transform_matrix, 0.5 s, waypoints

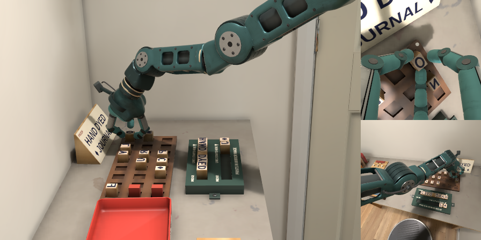R 398 -556 42, -13 -49 -86, -98 -7 19, 26, tips 0 -21 153, 17 10 152, -19 11 153. Camera 713 736 601, -31 -87 -37, -94 35 -3
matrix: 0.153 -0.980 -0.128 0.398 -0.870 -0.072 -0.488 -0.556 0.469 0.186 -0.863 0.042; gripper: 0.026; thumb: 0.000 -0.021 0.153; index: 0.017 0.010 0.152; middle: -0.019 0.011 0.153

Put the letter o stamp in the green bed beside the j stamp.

matrix: 0.153 -0.980 -0.128 0.397 -0.870 -0.072 -0.487 -0.555 0.468 0.186 -0.864 0.056; gripper: 0.004; thumb: 0.000 -0.014 0.150; index: 0.010 0.006 0.149; middle: -0.010 0.006 0.149
